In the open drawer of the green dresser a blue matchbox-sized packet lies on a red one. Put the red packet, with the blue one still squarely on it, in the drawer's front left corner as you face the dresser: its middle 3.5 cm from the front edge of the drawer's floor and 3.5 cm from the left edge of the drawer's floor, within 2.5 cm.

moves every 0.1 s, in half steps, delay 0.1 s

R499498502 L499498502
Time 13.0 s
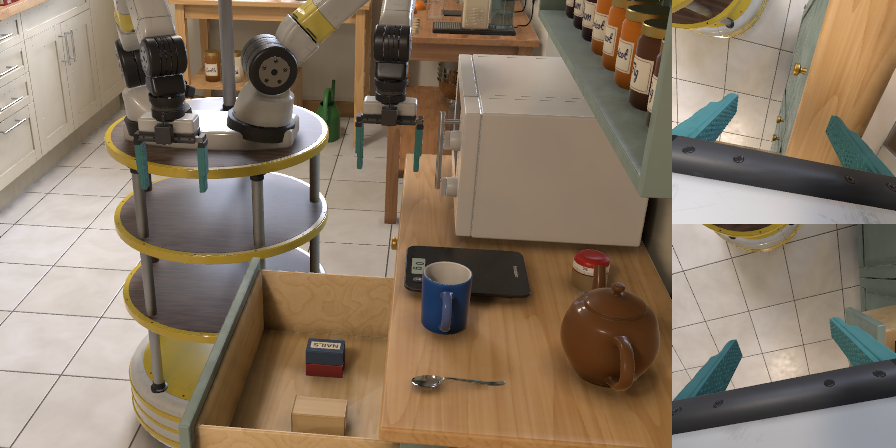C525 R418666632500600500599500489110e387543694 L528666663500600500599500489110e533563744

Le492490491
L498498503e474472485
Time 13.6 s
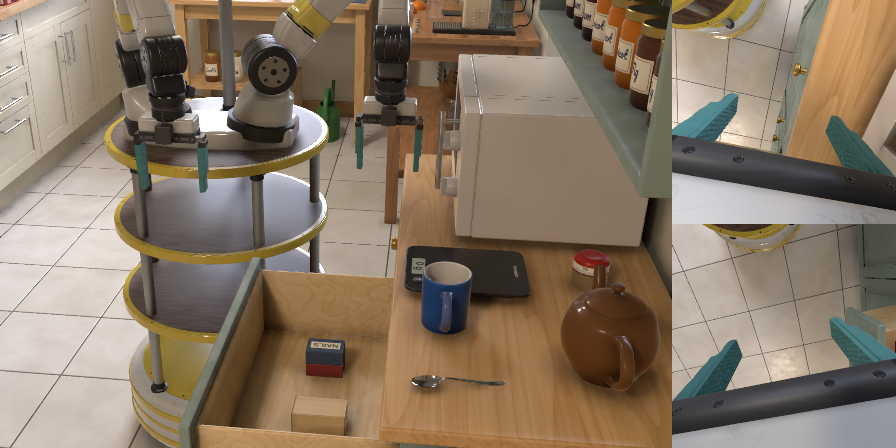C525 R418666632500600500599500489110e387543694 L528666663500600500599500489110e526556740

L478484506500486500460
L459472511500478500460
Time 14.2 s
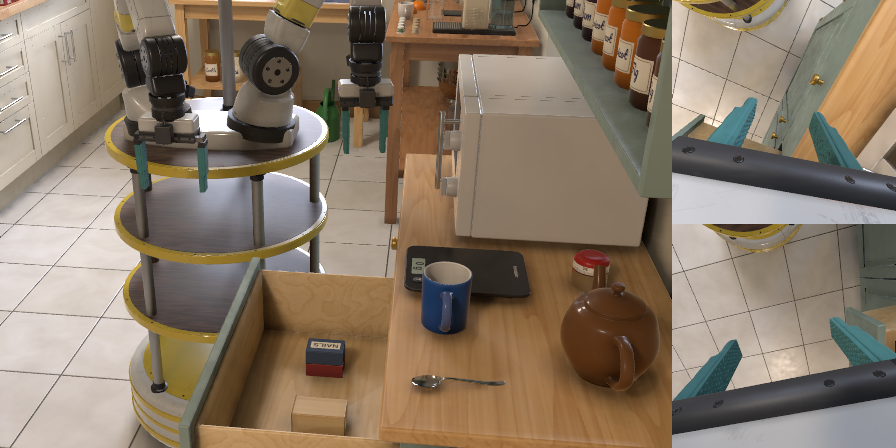C525 R418666632500600500599500489110e387543694 L513656666501600500599499511067e507542739

L404444507499472502500e475490529
L409450488500472503500e476490502
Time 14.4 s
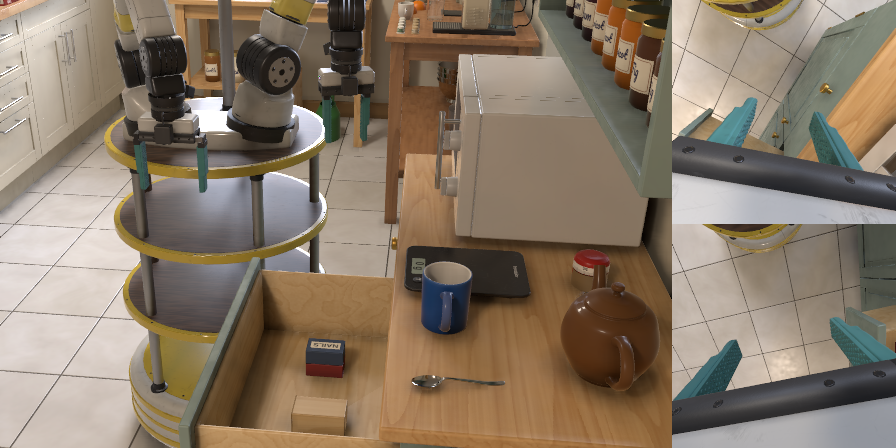C525 R418666632500600500599500489110e387543694 L503650666501600499598499522067e499538742

L412464463500472503500e456480459
L430484441502474501500e431472426
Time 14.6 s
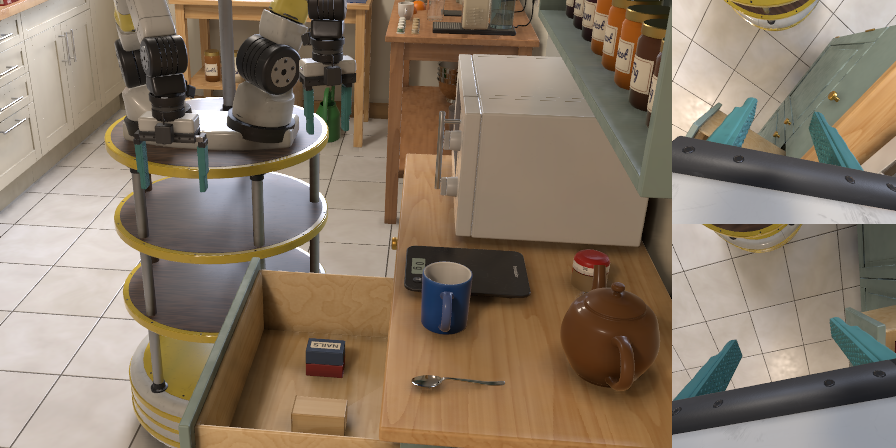C525 R418666632500600500599500489110e387543694 L493645664500600500595500533067e497537744

L458504430502478501500e399470402
L480514424499478502500e361476388
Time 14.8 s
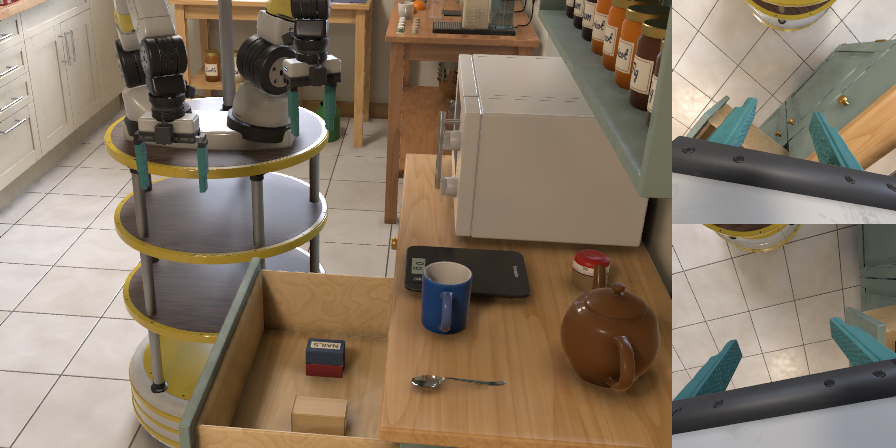C525 R418666632500600500599500489110e387544694 L486645657500600501591499542067e490534736

L495522415497476500500e350494374
L504534410497474500500
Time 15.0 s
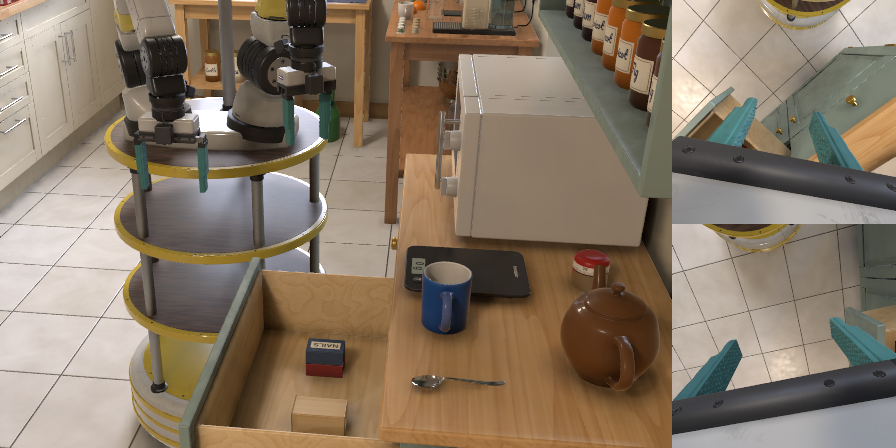C525 R418666632500600500599500489110e387543694 L485647648500600501587500549067e475531724

L512544406497474500500
L515546405497474500500
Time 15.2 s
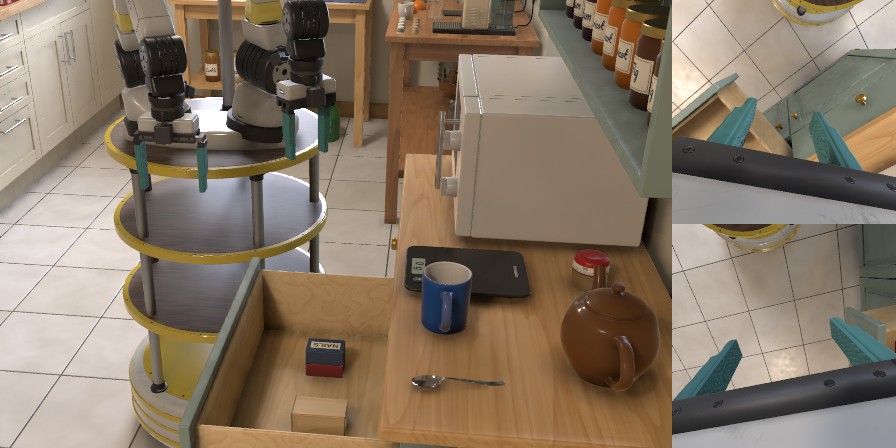C525 R418666632500600500599500489110e387543694 L485651637500600501581499558067e460533709

L516548407497472500500
L518550408497472500500
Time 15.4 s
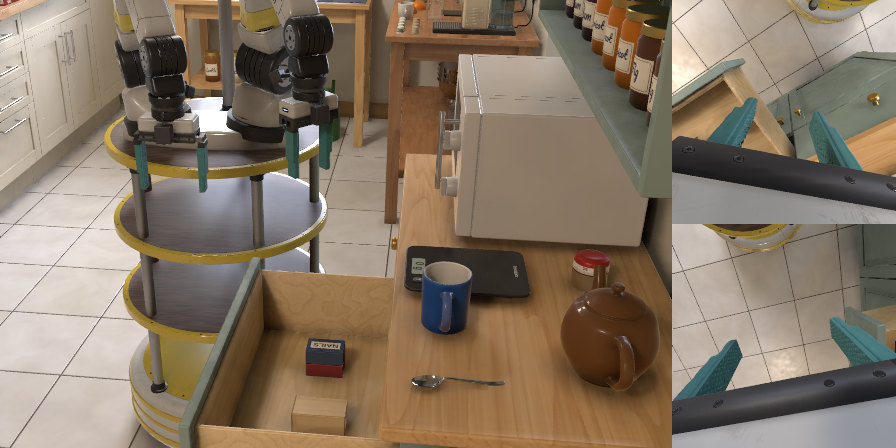C525 R418666632500600500599500489110e387543695 L487657627500600501575499566067e454539695

L520550409497472500500
L520552409497472500500
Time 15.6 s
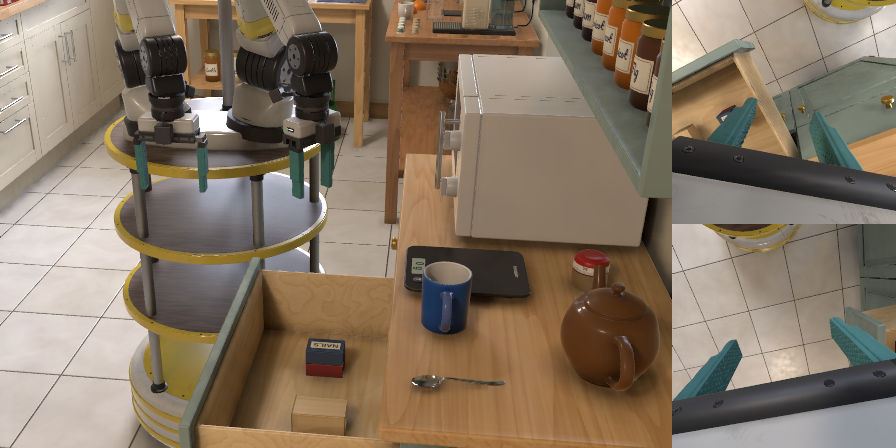C525 R418666632500600500599500489110e387543695 L489663616500600501568499574067e451545683

L520554412498472499500
L520556412498472499500e500586414
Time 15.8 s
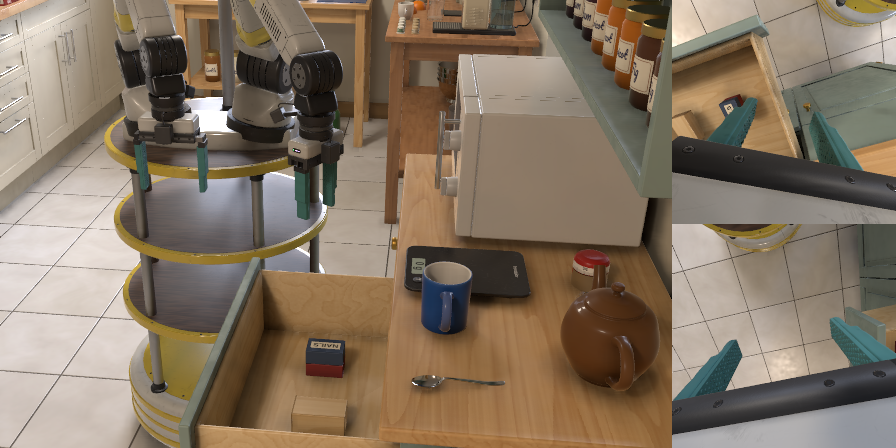C525 R418666632500600500599500489110e387543695 L491669606500600501559499581067e451553673

L519560416497472500500e505590421
L521562417497474500500
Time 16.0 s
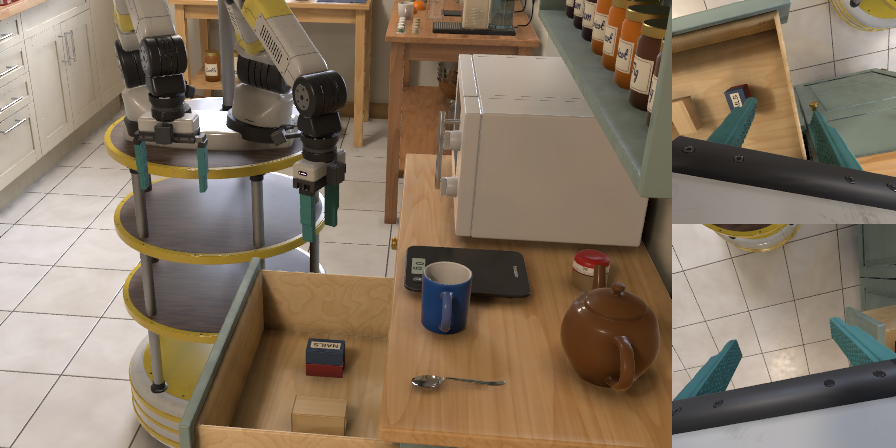C525 R418666632500600500599500489110e387543695 L493676596500600501550499587067e450563663

L519564419497474500500
L519570423497472500500
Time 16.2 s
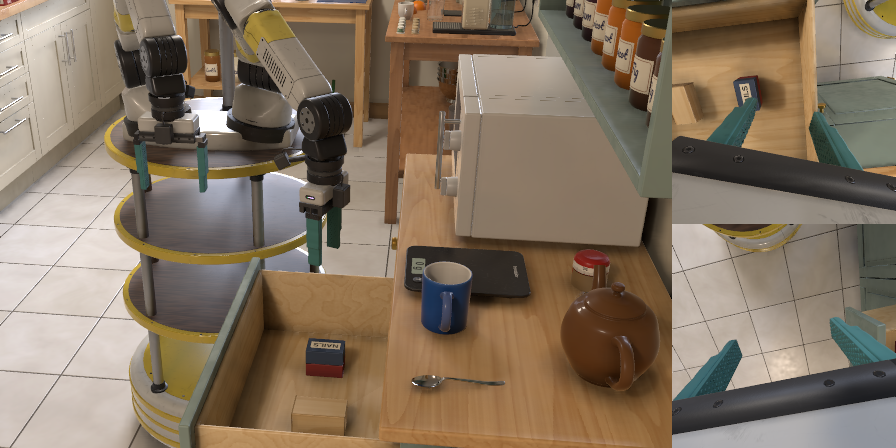C525 R418666632500600500599500489110e387543695 L495683587500600501541499591067e452573655

L518576431497472500500
L518578438497472498500
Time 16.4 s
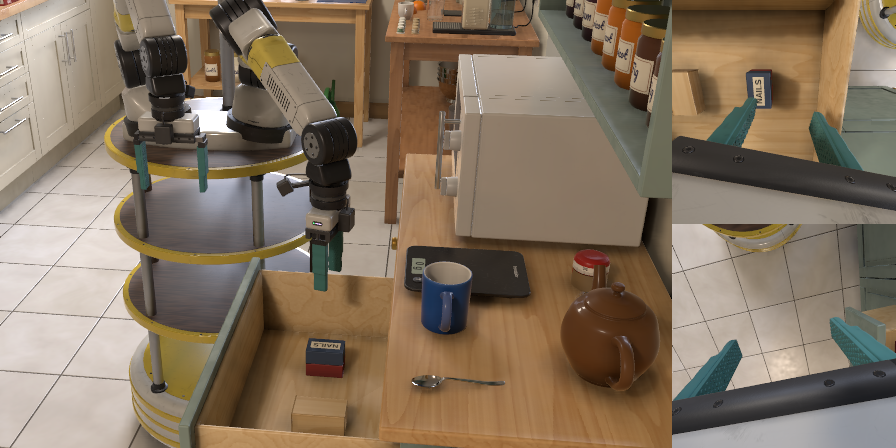C525 R418666632500600500599500489110e387543695 L497692579500600501531499595067e455584648

L515574451497474498500
L513566467497478500500
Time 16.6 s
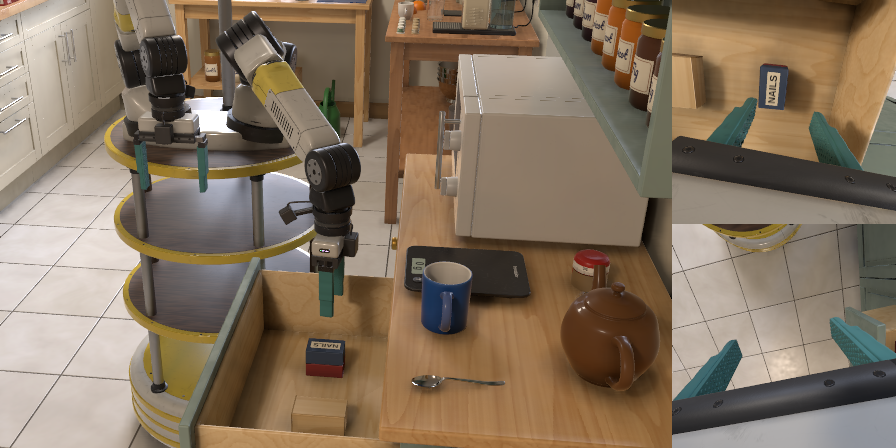C525 R418666632500600500599500489110e387543695 L498701572500600501521499598067e458595643

L509548482497486500500
L506530489
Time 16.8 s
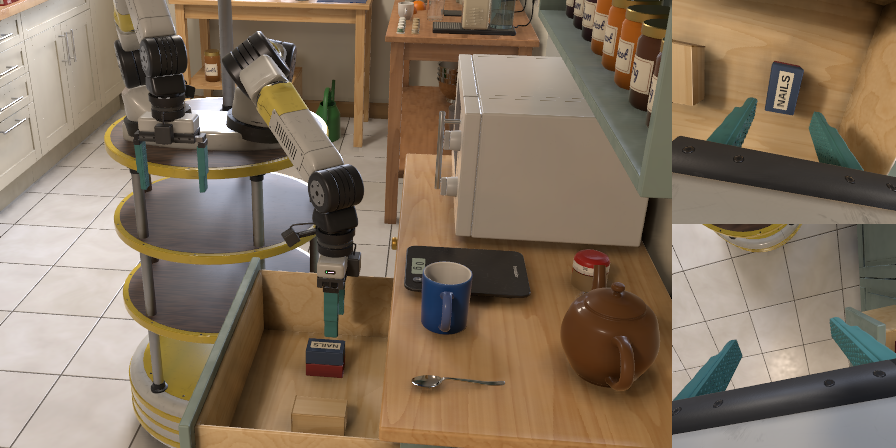C525 R418666632500600500599500489110e387543695 L500708569500600501513499599067e461604641

L504512495
L502502501
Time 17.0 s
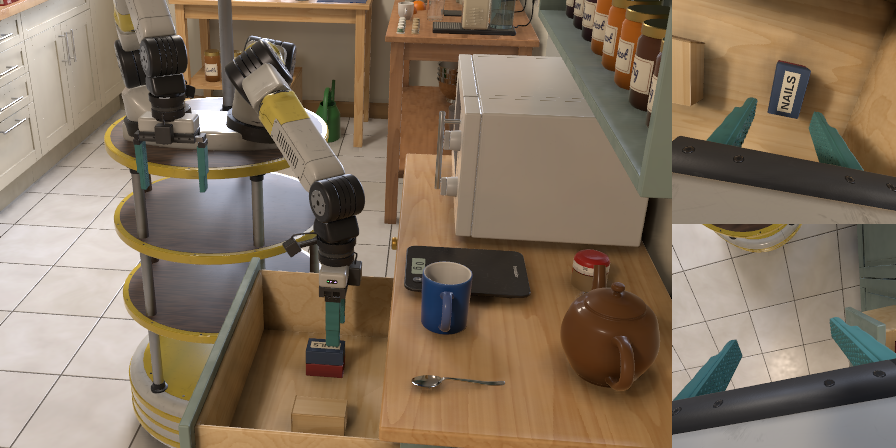C525 R418666632500600500599500489110e387543695 L500711568500600501512499599067e462607640

hold
hold
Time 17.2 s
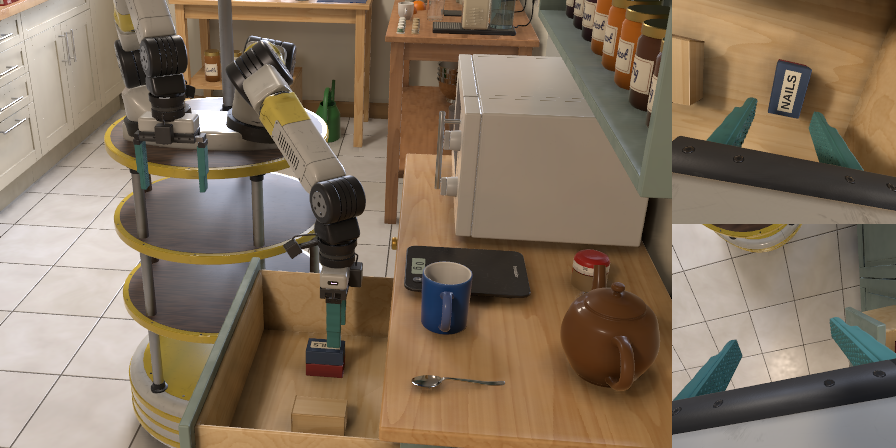C525 R418666632500600500599500489110e387543695 L500711568500600500513500599067e462608640

hold
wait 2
L499494504
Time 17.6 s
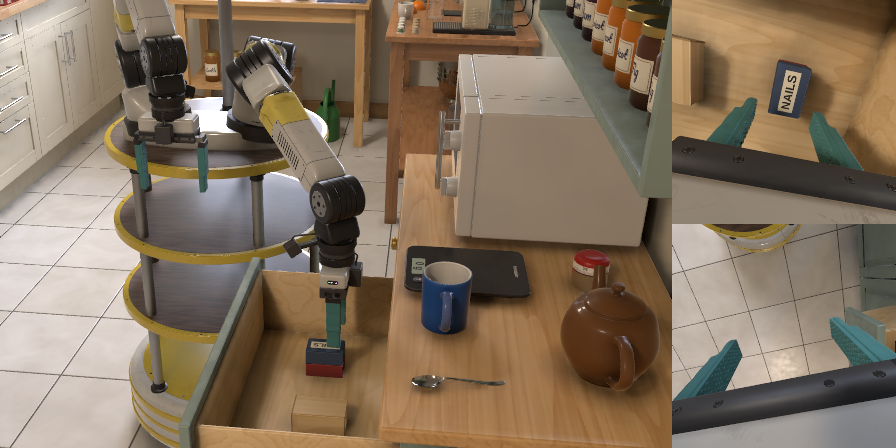C525 R418666632500600500599500489110e387543695 L500711568500600500513500599067e462608640

hold
hold
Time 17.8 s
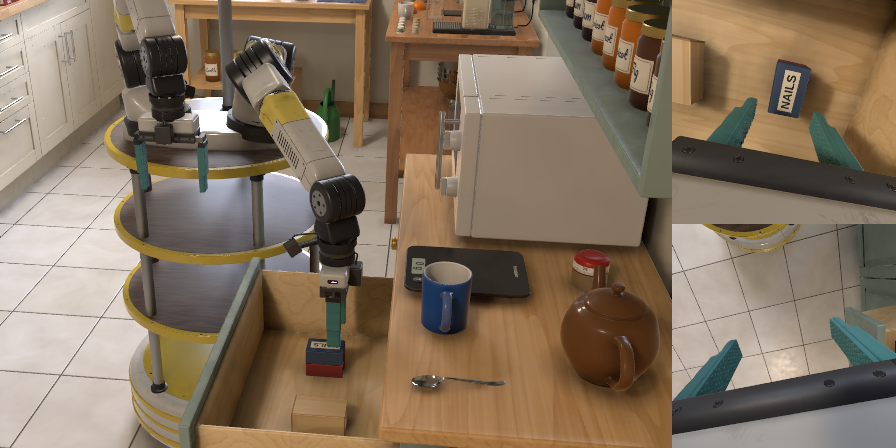C525 R418666632500600500599500489110e387543695 L500711568500600500513500599067e462607640

hold
L498514503
L495530504500498500500
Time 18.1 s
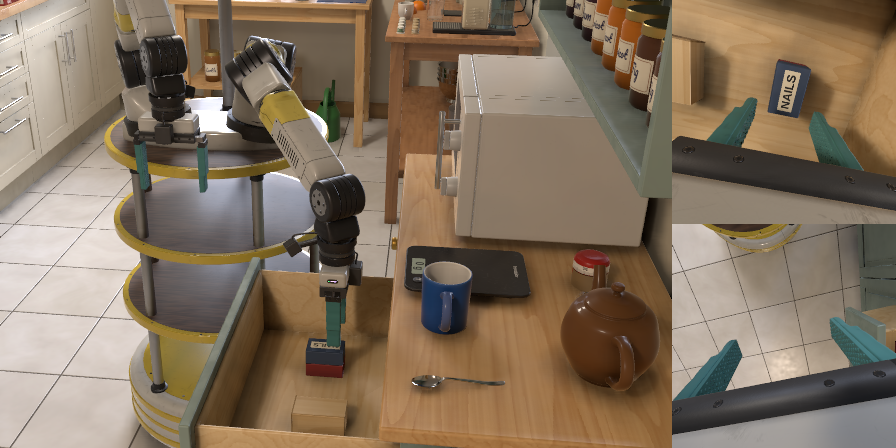C525 R418666632500600500599500489110e387543695 L500711568500600500513500599067e462607640

L495548504
L496560502
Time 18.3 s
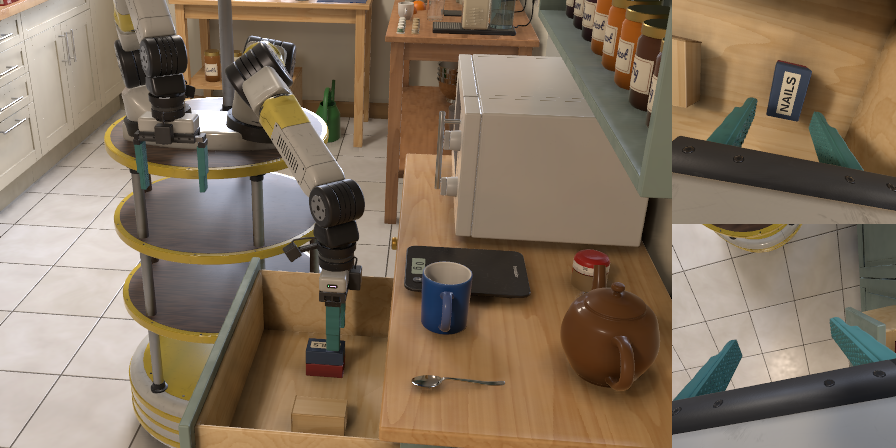C525 R418666632500600500599500489110e387543695 L500714569500600500512500599067e462609639

L498562503e505554494
L499552502e505550494
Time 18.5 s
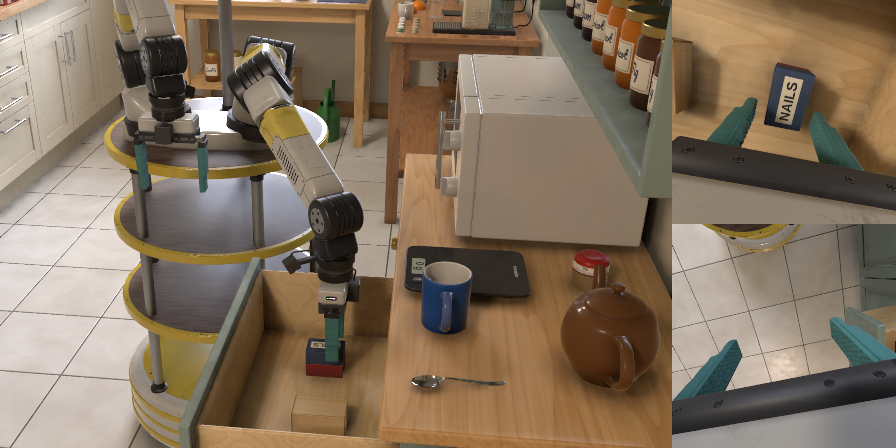C525 R418666632500600500599500489110e387543695 L500721569500600500512500599067e463614639

L499536502e507538498
L499524502e506526499
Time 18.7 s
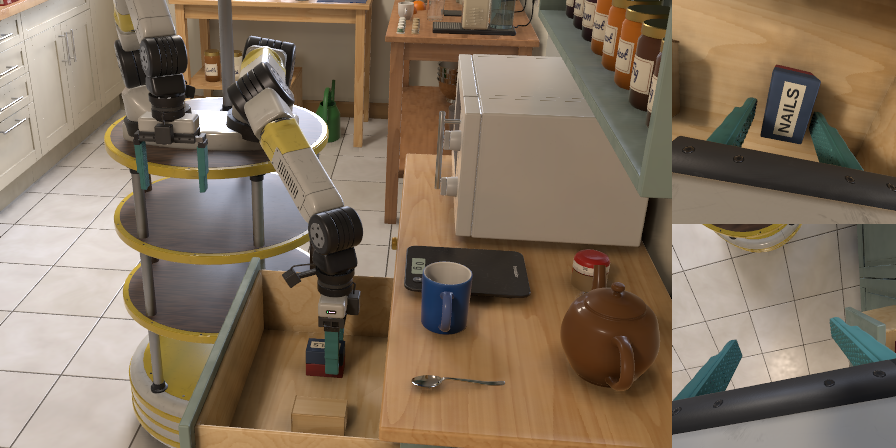C525 R418666632500600500599500489110e387543695 L500727569500600500512500599067e463619638

L499510502e503516500
hold
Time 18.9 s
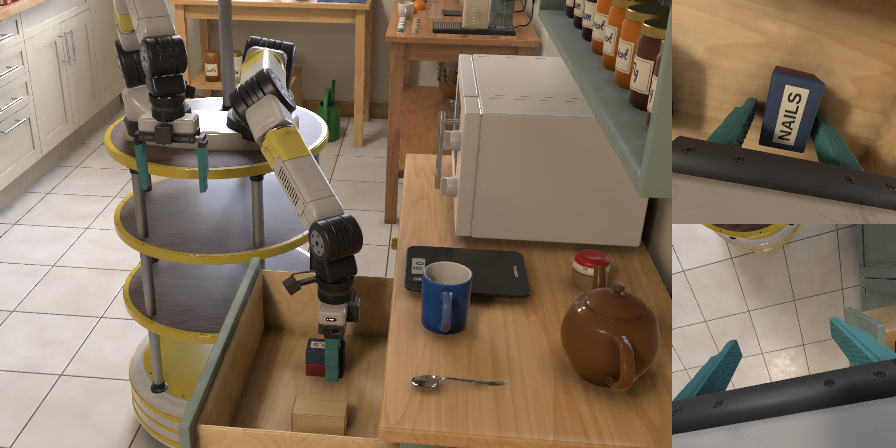C525 R418666632500600500599500489110e387543695 L500730569500600500512500599067e463621638

hold
L498498503499500502475
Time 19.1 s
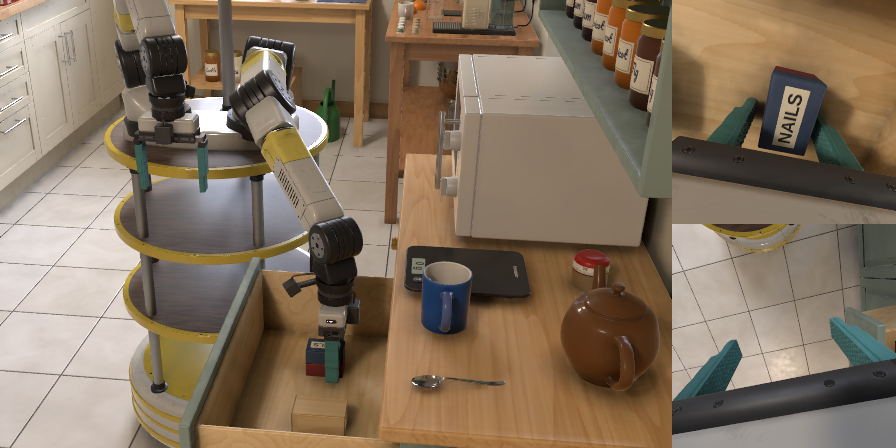C525 R418666632500600500599500489110e387543695 L500731569500600500512500599067e463622638

hold
hold
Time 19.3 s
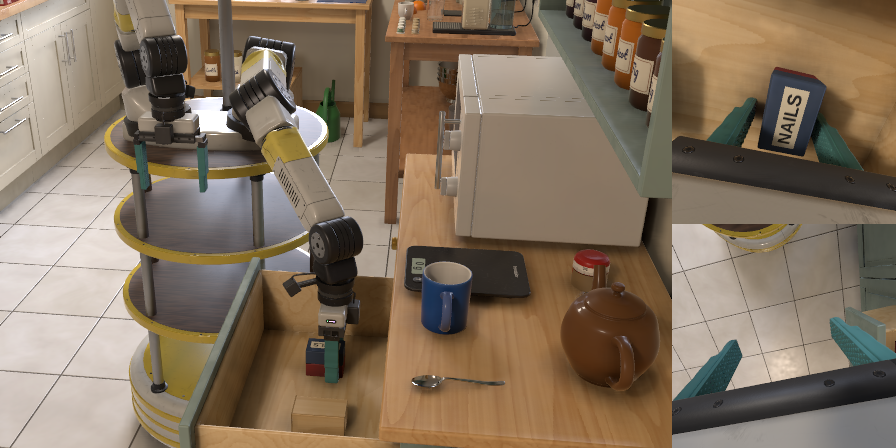C525 R418666632500600500599500489110e387543695 L500731569499600500512500599067e463621638

hold
hold
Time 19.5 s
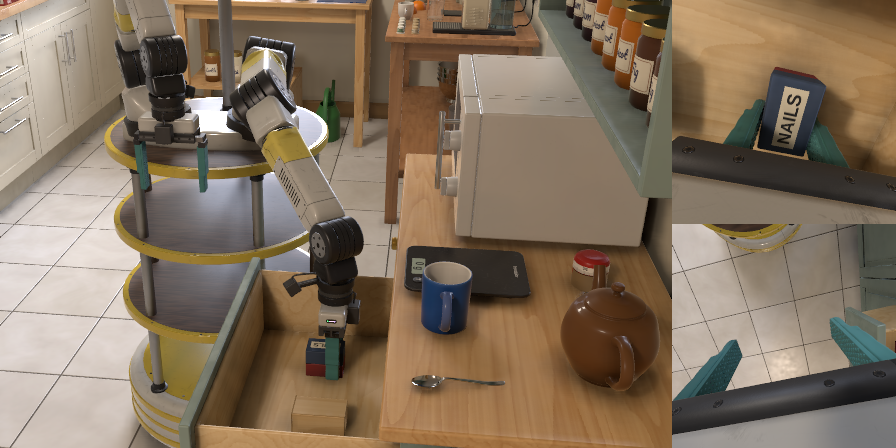C525 R418666632500600500599500489110e387543695 L500731569499600500512500599045e464621638

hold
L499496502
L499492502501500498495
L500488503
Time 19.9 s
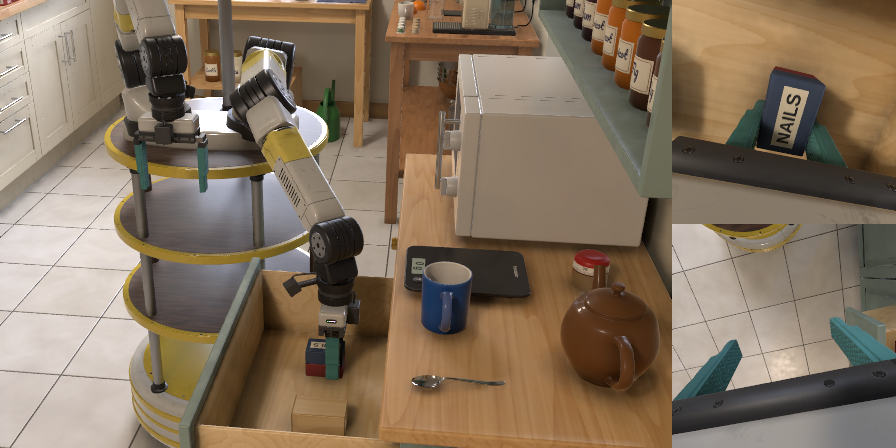C525 R418666632500600500599500489110e387543695 L499731569499600500512500599045e464621638

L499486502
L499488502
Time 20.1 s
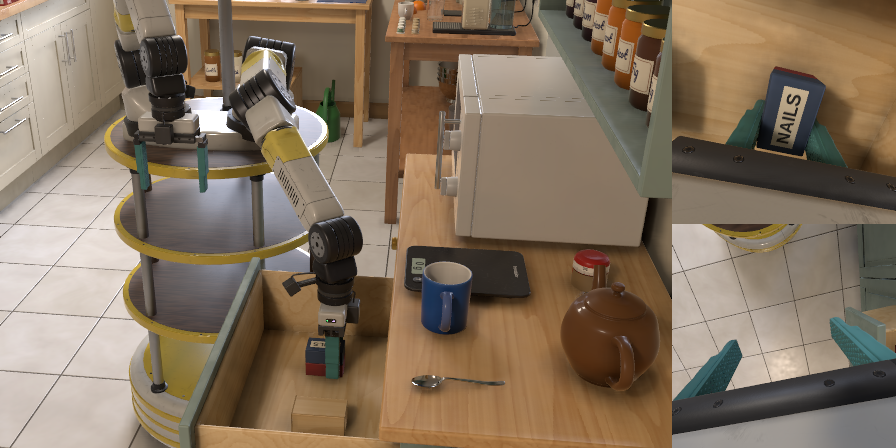C525 R418666632500600500599500489110e387543695 L500730569500600500512500599045e463621638

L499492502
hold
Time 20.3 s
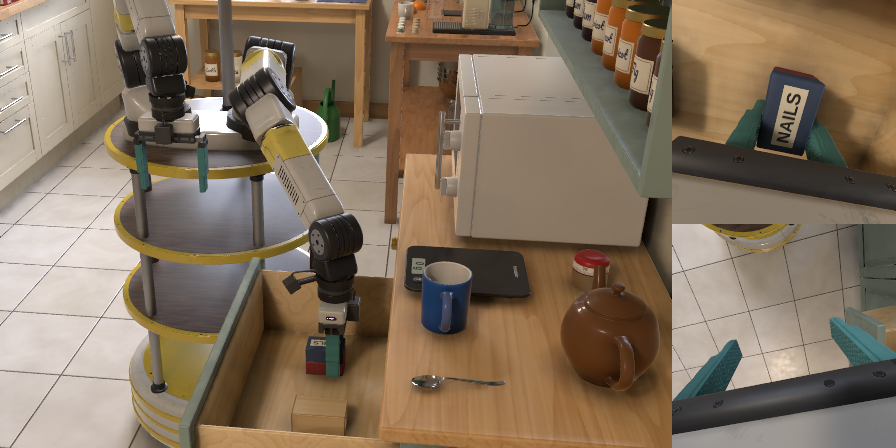C525 R418666632500600500599500489110e387543695 L500729569500600500512500599046e463620638

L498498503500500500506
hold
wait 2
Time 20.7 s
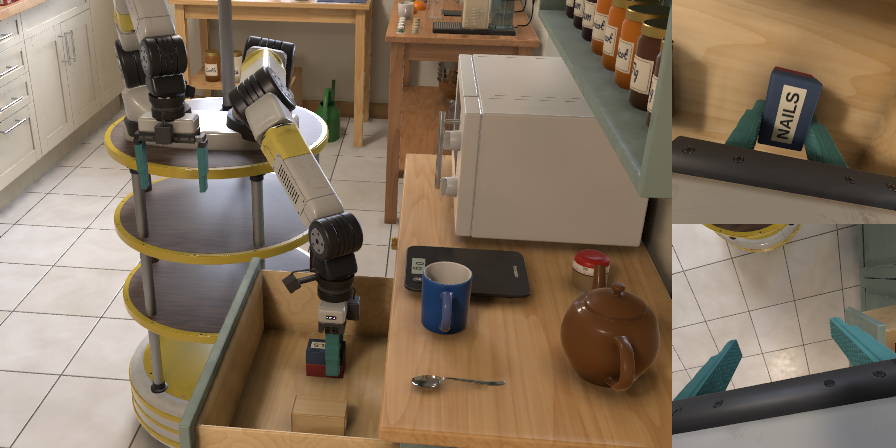C525 R418666632500600500599500489110e387543695 L500729569500600500512500599046e463620638

hold
hold
L491498511497498500500
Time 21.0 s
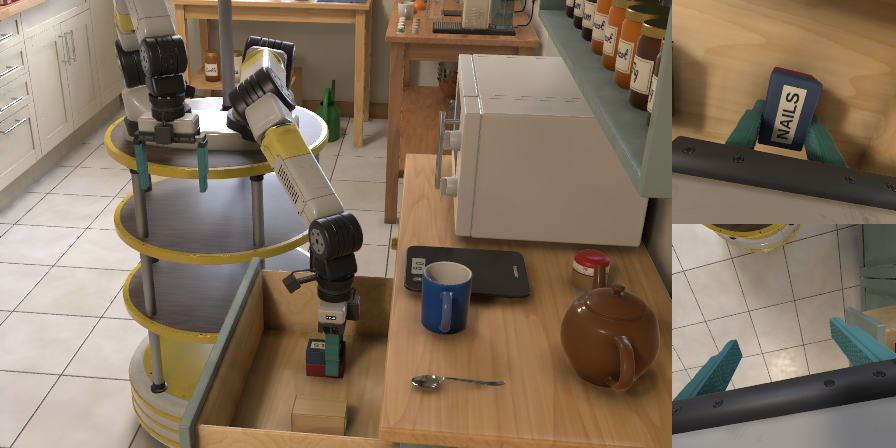C525 R418666632500600500599500489110e387543695 L500729569500600500512500599045e463620638

L483498522497498500505
L470498535500498500500
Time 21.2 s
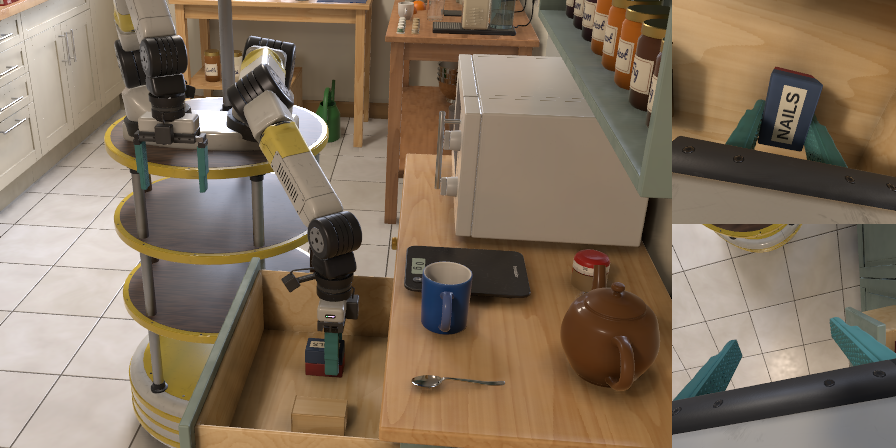C525 R418666632500600500599500489110e387543695 L498729570500600499511501599045e462619638

L463498545
L458498548
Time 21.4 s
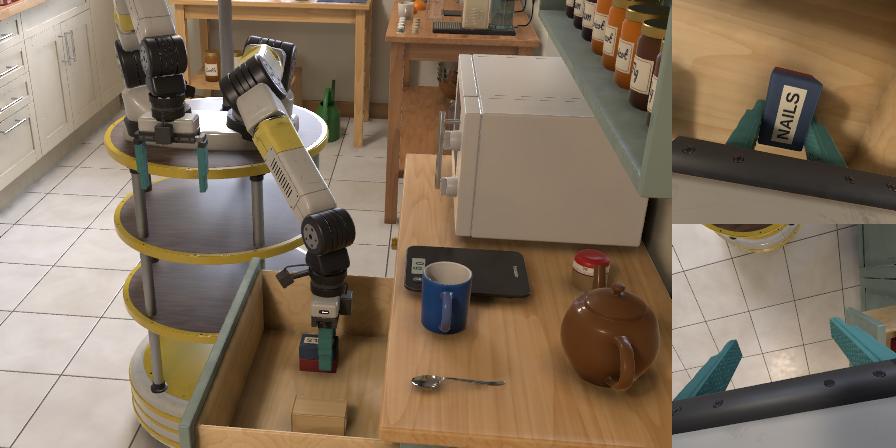C525 R418666632500600500599500489110e387543695 L495729574500600499510501599045e459614639

L458500548500498500500
L463500542
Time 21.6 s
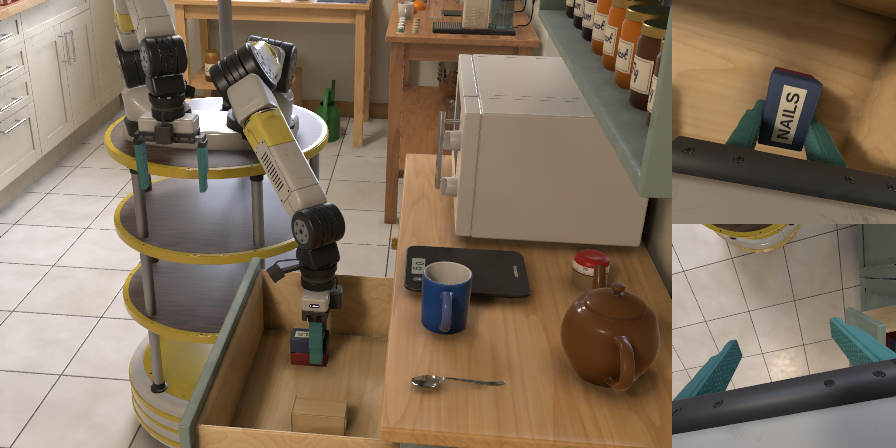C525 R418666632500600500599500489110e387543695 L491729579500600499510501599045e454609640

L472504534
L484508521
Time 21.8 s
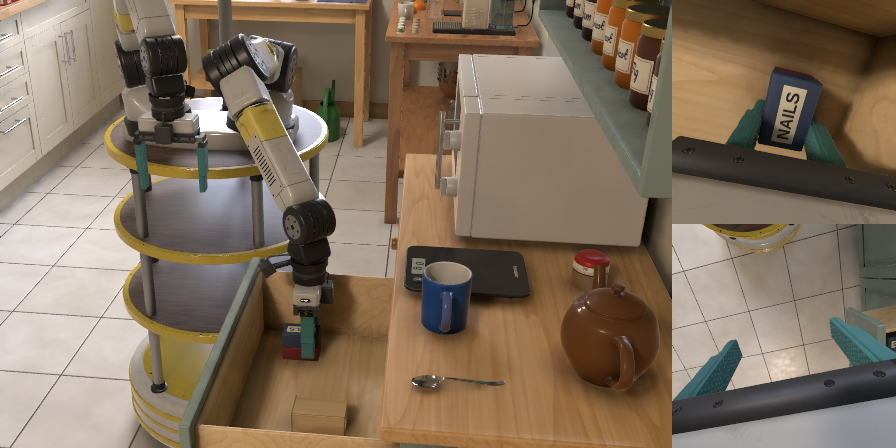C525 R418666632500600500599500489110e387543695 L487729583500600499509501600045e451605641

L491514511502500501519
hold
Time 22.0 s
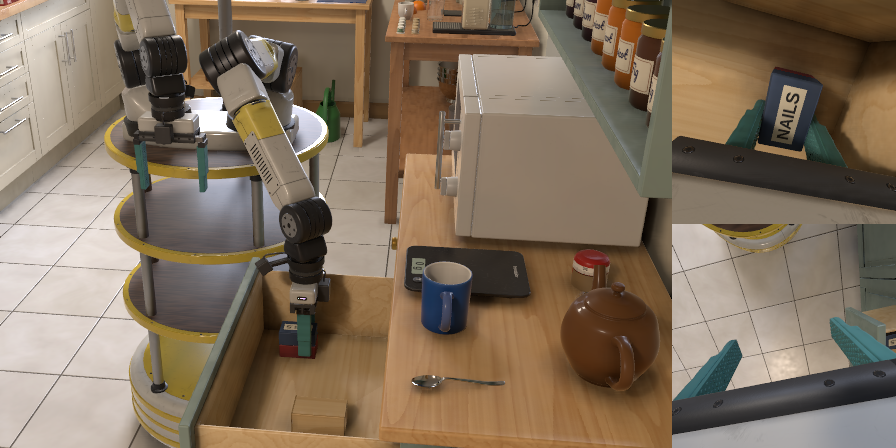C525 R418666632500600500599500489110e387543695 L486729584500600499510501600045e449604641

L495514506
hold
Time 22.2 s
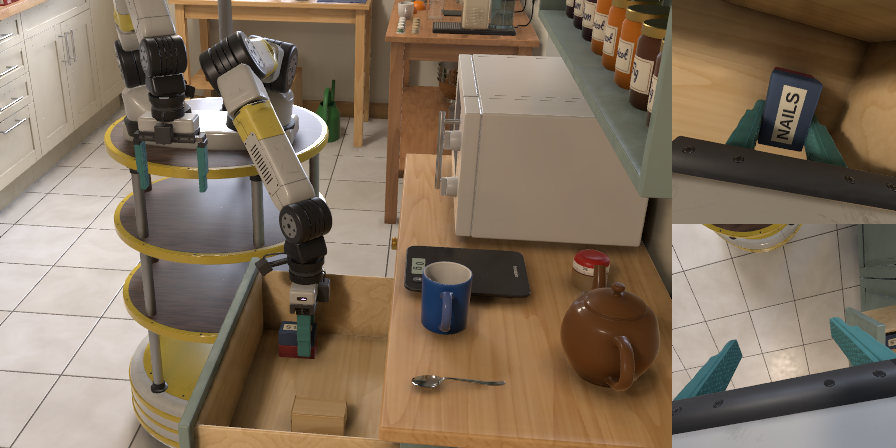C525 R418666632500600500599500489110e387543695 L486729584500600500510500600045e449604641

hold
hold
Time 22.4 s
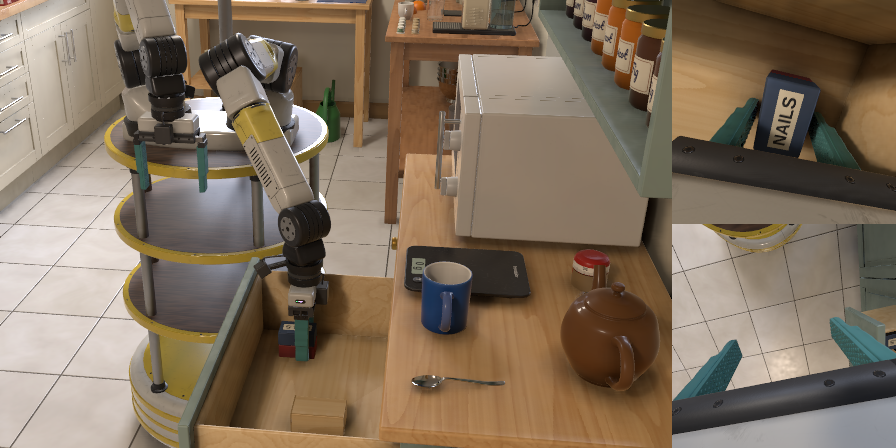C525 R418666632500600500599500489110e387543695 L485731585499600500510500600064e449605641

hold
hold
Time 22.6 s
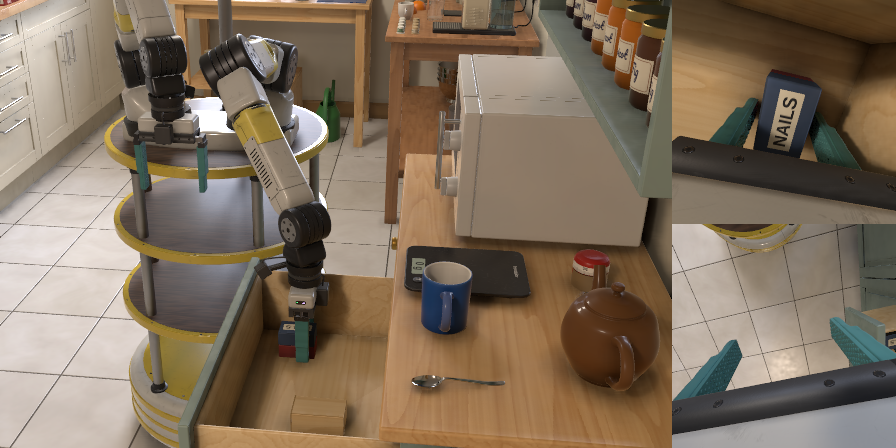C525 R418666632500600500599500489110e387543695 L485731585499600500510500600064e449605641

hold
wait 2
L503494500500510503500
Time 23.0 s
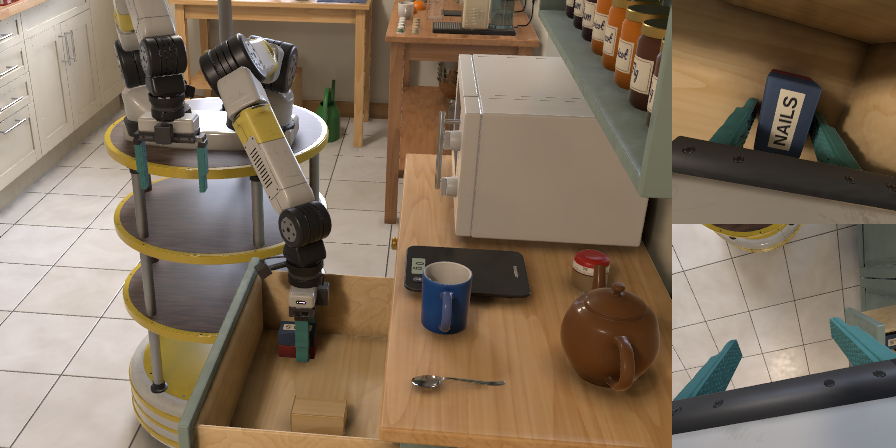C525 R418666632500600500599500489110e387543695 L485731585499600500510500600064e449605641

L506492499502522504500
L510494497501530506500
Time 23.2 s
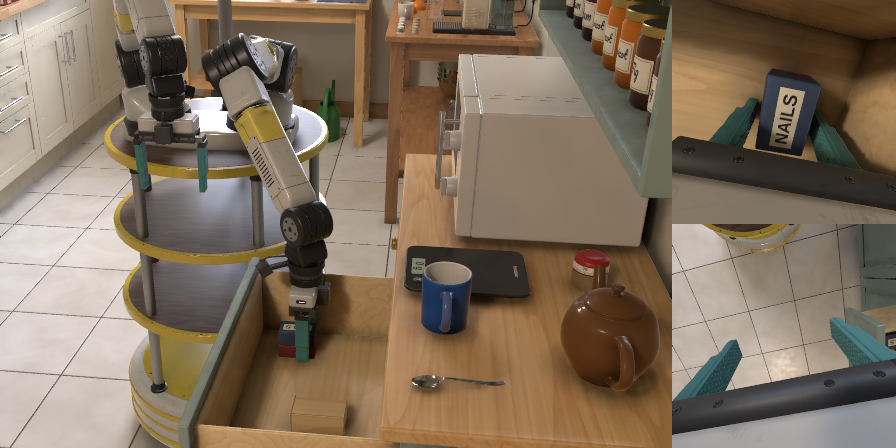C525 R418666632500600500599500489110e387543695 L486731584498600500515500599064e450605641

L510496497501532508500e529512495
L510496497501534508500
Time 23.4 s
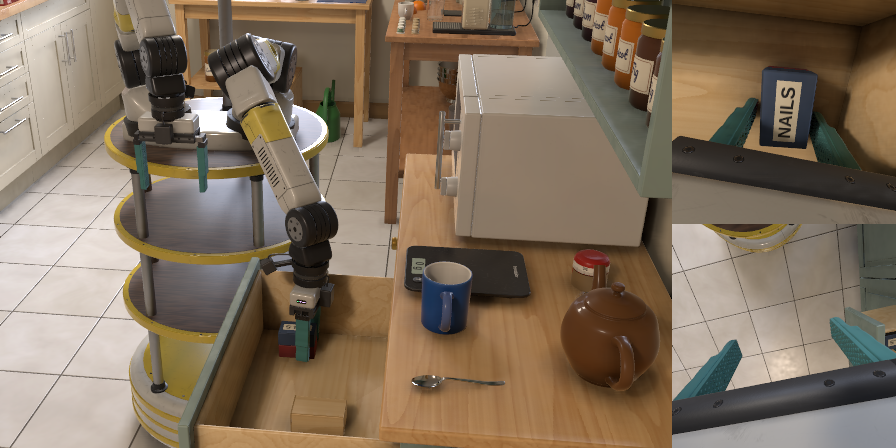C525 R418666632500600500599500489110e387543695 L487730584496600501527500596064e453605641

L510498497501534508500
L506496495501534508500
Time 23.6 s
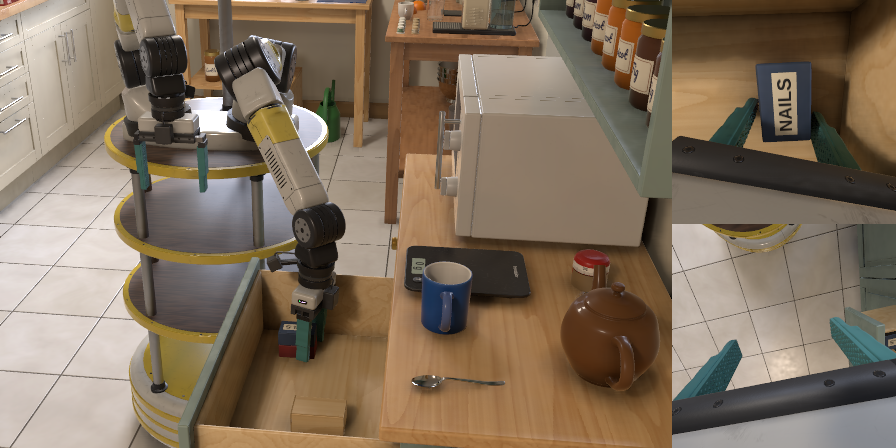C525 R418666632500600500599500489110e387543695 L488730583493600503539500592064e456606640

L506496495501534508500
L506496495501534508500
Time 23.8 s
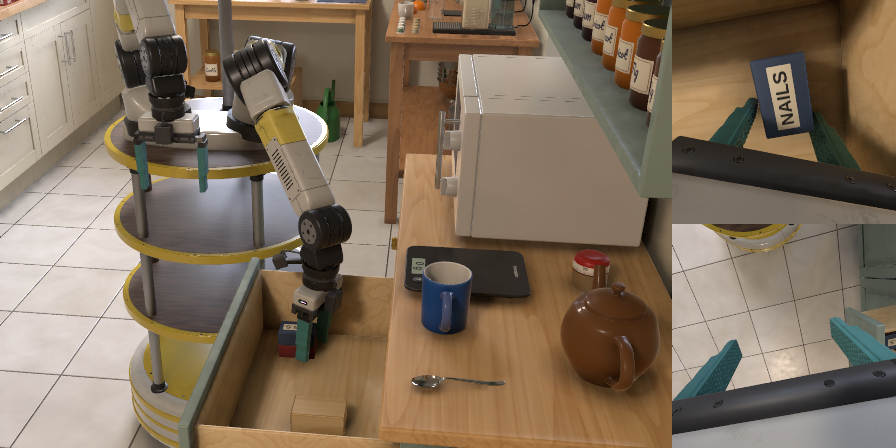C525 R418666632500600500599500489110e387543695 L489730583490599504551501586064e460607640

L504496495501532508500
L499496494501532508500
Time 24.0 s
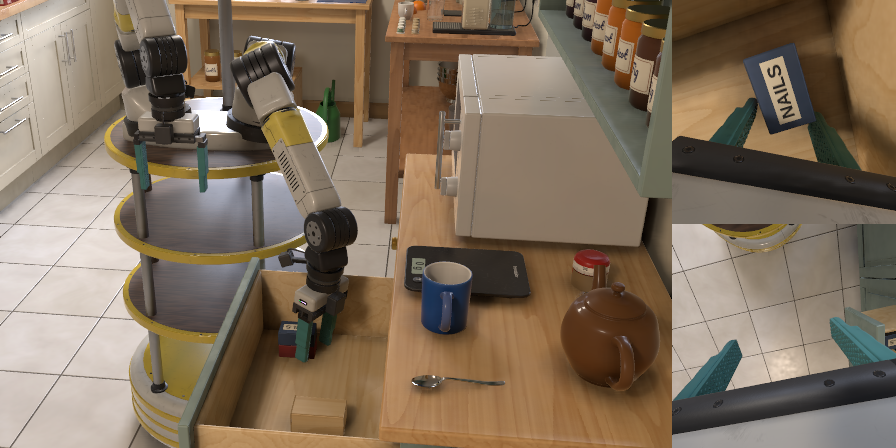C525 R418666632500600500599500489110e387543695 L490730582488599506562503579064e464608640

L492496494503534510500
L489496494503534510500
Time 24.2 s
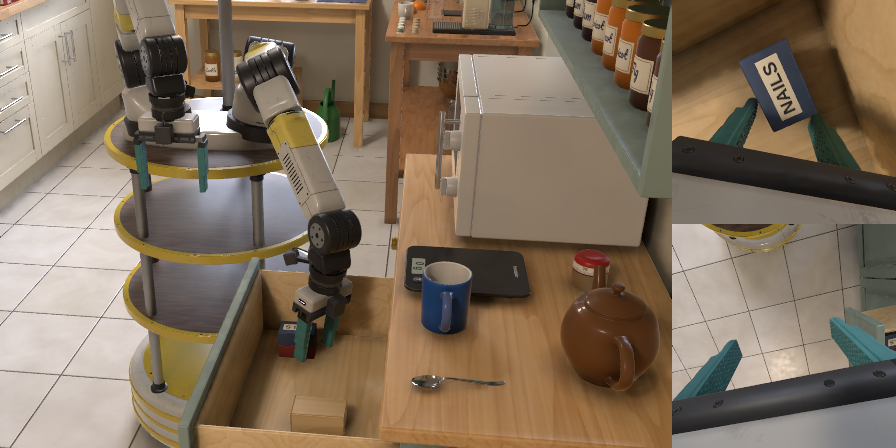C525 R418666632500600500599500489110e387543695 L489729581485599509571504570064e466610640

L489496494501534508500
L489496494501532508500
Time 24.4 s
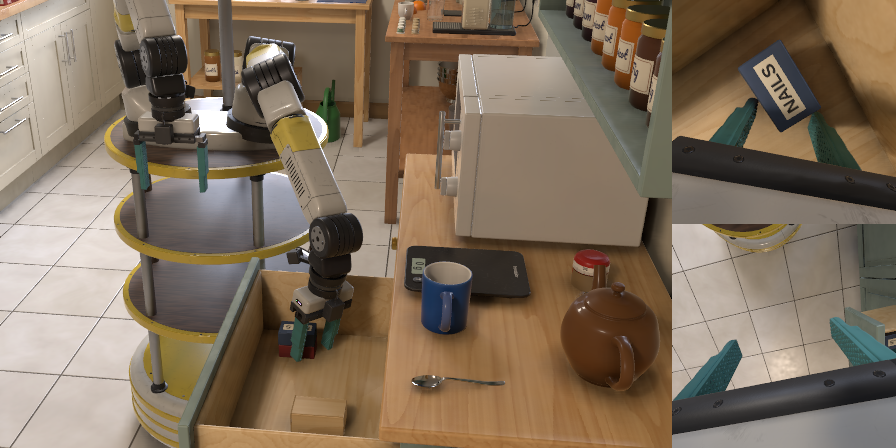C525 R418666632500600500599500489110e387543695 L488729580483598512579507560064e469613639

L488496496501530508500
L489496504500520503500
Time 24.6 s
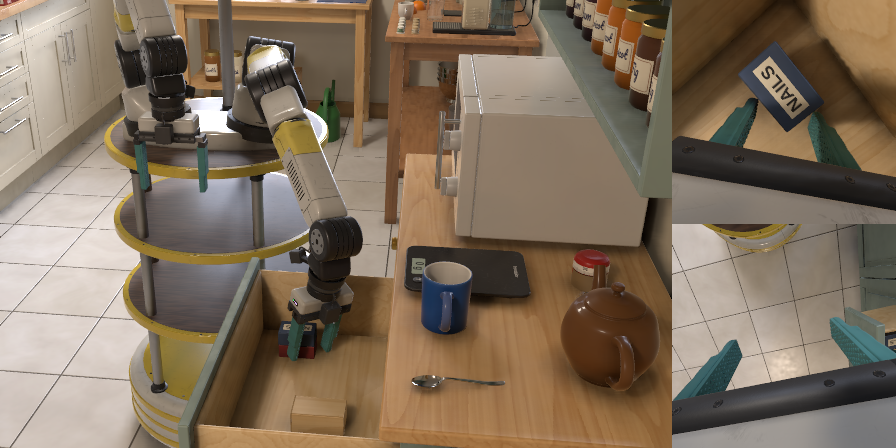C525 R418666632500600500599500489110e387543695 L487729579481597515586509550064e470616639

L485498513
L480496520500500500500
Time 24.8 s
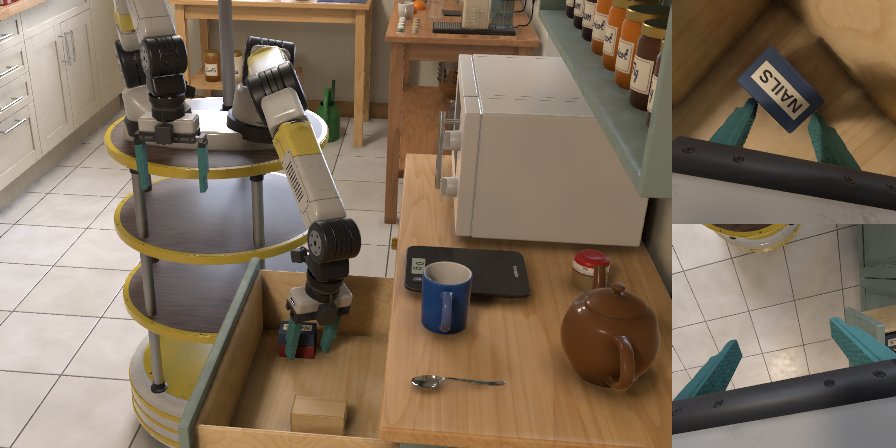C525 R418666632500600500599500489110e387543695 L486729580482597516589509545064e470617639

L479498524
L475498526
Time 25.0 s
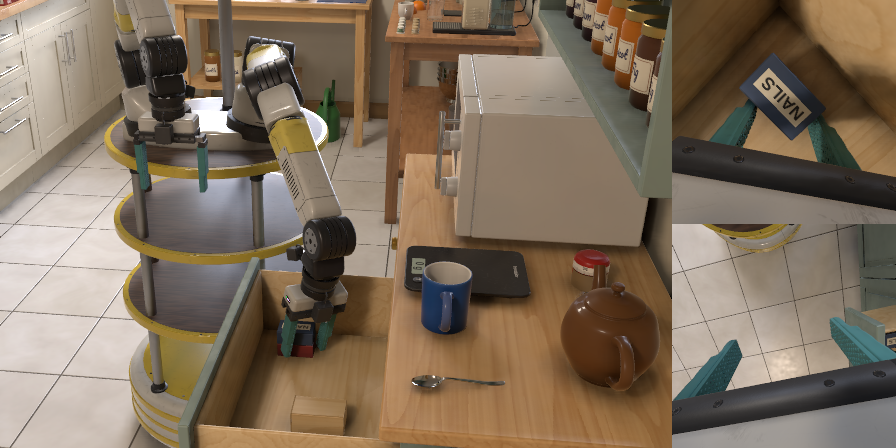C525 R418666632500600500599500489110e387543695 L484729582482597516589509545064e469614639

L471498528
L472496526
